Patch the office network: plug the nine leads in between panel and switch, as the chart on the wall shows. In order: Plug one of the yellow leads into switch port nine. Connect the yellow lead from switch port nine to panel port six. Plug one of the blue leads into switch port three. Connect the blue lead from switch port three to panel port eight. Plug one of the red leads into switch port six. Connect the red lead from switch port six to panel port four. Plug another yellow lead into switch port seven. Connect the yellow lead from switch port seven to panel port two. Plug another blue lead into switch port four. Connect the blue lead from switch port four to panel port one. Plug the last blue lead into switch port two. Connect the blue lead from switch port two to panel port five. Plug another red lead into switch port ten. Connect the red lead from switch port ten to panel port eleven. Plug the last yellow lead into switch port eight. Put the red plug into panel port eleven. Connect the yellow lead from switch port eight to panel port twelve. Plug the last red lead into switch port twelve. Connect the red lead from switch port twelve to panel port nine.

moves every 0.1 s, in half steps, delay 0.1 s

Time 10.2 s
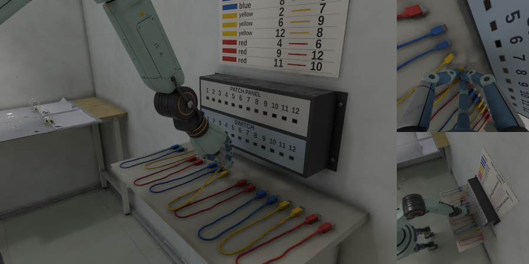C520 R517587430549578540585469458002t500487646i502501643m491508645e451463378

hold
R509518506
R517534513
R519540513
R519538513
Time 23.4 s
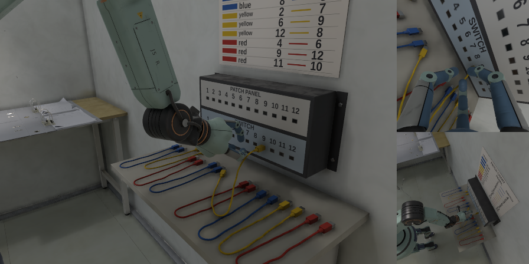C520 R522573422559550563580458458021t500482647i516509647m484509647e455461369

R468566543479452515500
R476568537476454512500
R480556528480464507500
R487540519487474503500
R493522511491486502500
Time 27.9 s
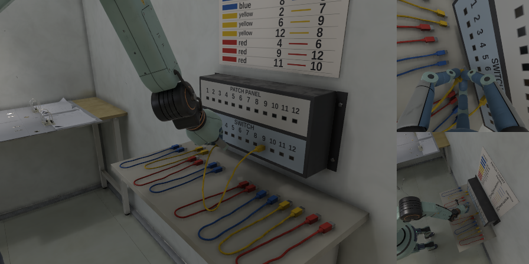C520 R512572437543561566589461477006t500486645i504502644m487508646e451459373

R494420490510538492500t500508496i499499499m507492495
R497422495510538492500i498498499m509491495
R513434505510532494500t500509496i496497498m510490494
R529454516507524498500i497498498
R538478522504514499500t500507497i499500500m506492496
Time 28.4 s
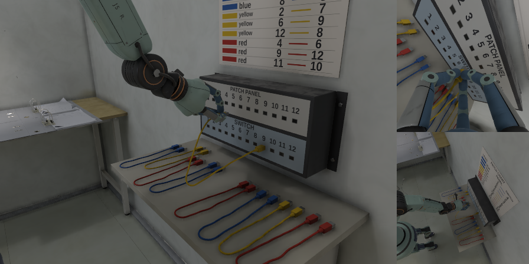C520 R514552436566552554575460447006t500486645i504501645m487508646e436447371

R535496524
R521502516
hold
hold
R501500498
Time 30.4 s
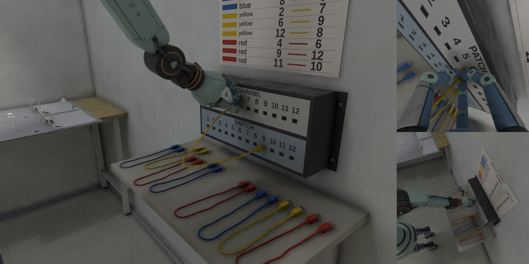C520 R524551443568555549573459445006t500486645i504501644m487507645e439450375

Rt499510495i498498499
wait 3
R503502503t500506498i499499500m506495497
R499502498501502498500t500501500i499500500m501499500
R487506488507502489500t500498500i502501500m498501500
R472508480513500481500t500496500i504502500m496501500
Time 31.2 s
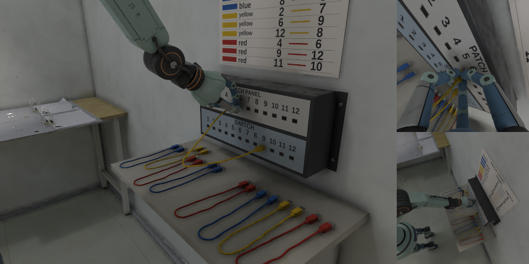C520 R524550443569554548572458445007t500485646i504501645m487508646e438450375

R475504485510500486500t500497499
R489500495505500495500m498500500
Rt500501500i508505501m501500500
Rt500502502i498500502m503499501
Ri498500502
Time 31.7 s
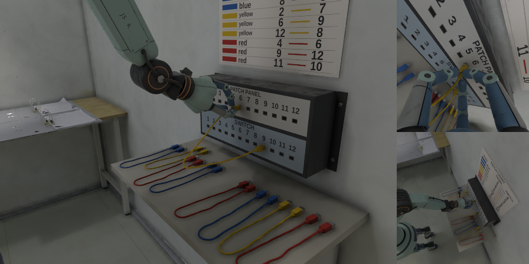C520 R520551440573545552568456442014t500482645i508504645m483508646e438450375

Rt500503501i497499501m504499501
Rt500506500i495497500m505498500
Rt500506500m505497500
Rt500506500m505497500
Rt500506499i498499499m501499499
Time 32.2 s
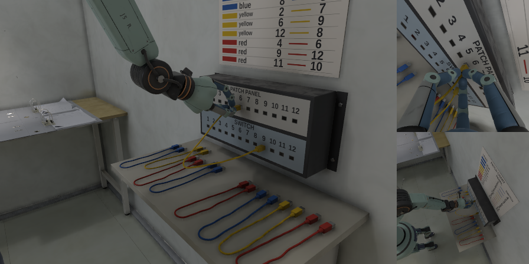C520 R520551440573545552568456442005t500488647i505503647m489507647e438450375

Rt500506499
Rt500507496i490494494m510494494
Rt500517489i477486482m525485483
Rt500514491i480488486m521487487
R505500503t500511493i484490489m515491490
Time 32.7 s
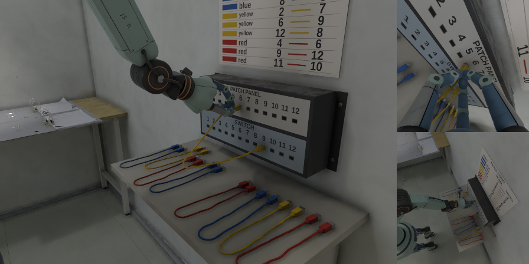C520 R520551440573545552568456442000t500492646i503502646m492505646e438450375

R511500507t500511494m515491491
R515498512t500509495i488493492m512493493
R519498515t500505498i493495496m507496497
R522498518
R524500519
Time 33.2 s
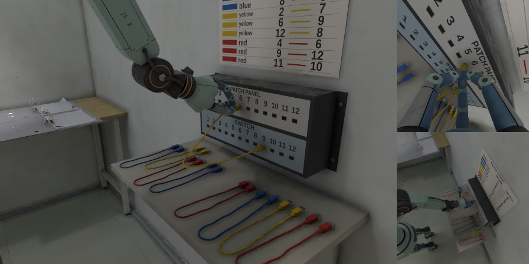C520 R521551441573545551568456442000t500491646i503502646m491504646e439451375

R521500516t500506497
R519500515i493495495m508496496
R508502508t500503498i498498497m505498497
R498504501t500498499i505502499m500501499
R496506499t500494500i511505500m496503500
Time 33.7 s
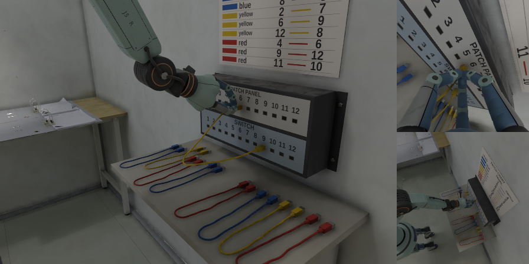C520 R522550441573545551568456442000t500491646i502503646m491504646e439451375

Rt500493501m495503501
Rt500494501i508504501m494503501
Rt500498501
R497498497t500497500i504503500m496502500
R483488487m498501500
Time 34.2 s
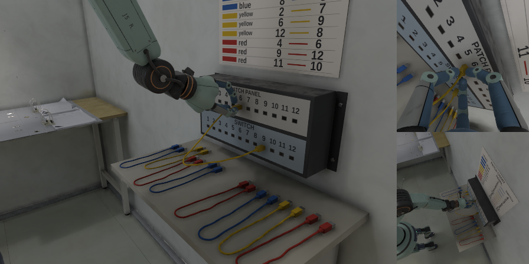C520 R521551441573545552568456442016t500483647i513508646m486508647e439451375

R462480478i502501500
R437486481497496503500
R419502495496494507500
R429534517493496511500
R449564536490496514500
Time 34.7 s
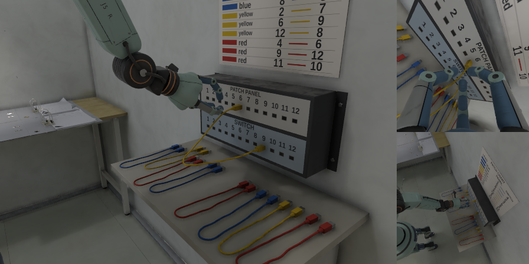C520 R508549437571547553571457444021t500481647i516509646m484509647e432445372

R472586544490498514500
R487594540491500512500
R500598533493502513500
R507598522491506512500
R513594499491510512500
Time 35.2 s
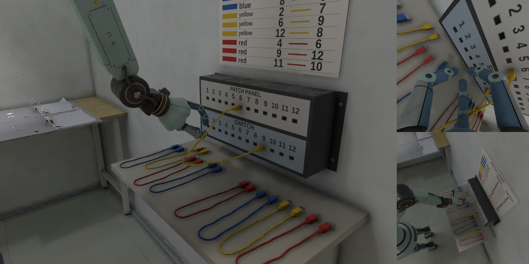C520 R501571447564559549576461448021t500481647i516509646m484509647e437456385

R516578479491510510500
R515558475494508507500
R511536480495506505500
R507518487497504503500
hold
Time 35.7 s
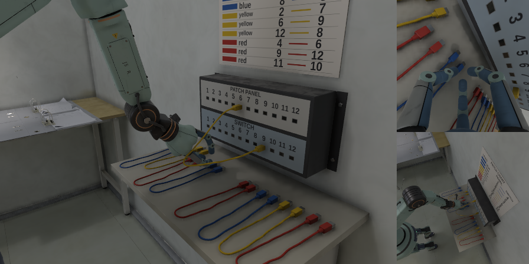C520 R504590444563568539575463445021t500481647i516509646m484509647e444468392

hold
hold
hold
R514516510500502500500
R528532518
R531536516500502500500
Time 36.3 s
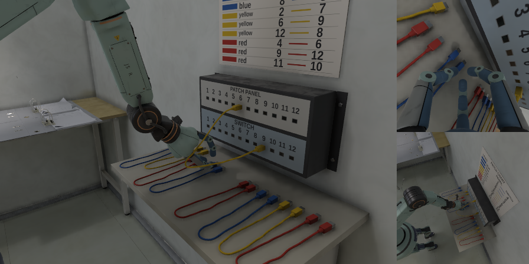C520 R506592444563568538574463444021t500481647i516509646m484509647e445470392

R524530512
R514524508
R507522504
R503512503
hold
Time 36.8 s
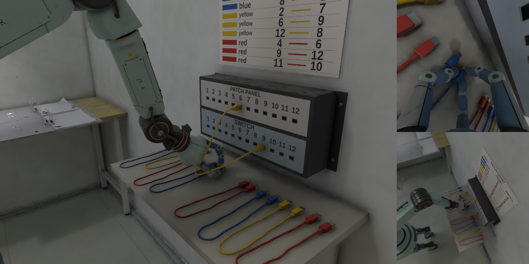C520 R511600447563568538573463443020t500483646i516509646m484509647e448478395

R501508498t500502501i496498500m504497500
hold
Rt500502501i496498500
Rt500496501i496497500m498499500
Ri496497500
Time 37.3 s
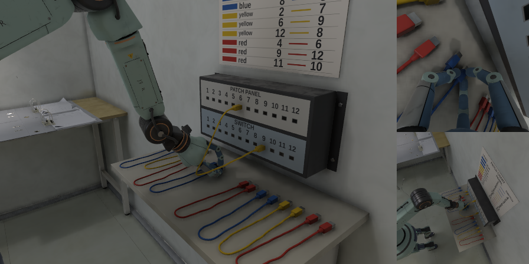C520 R511600447563568538573463443014t500486646i513508647m487510647e449478396

Ri496497500
Ri495497500
Ri495498500
Ri495497500m499499500
Rt500501500i496498497m504496498
